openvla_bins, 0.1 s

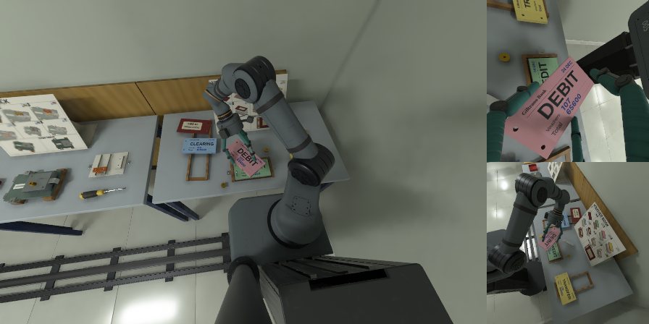R 13 -24 756, 41 77 49, 55 23 -81, 116. Base. Camera 806, 0 -47 -88

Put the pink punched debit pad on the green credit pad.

135 126 130 128 118 108 210 128 128 128
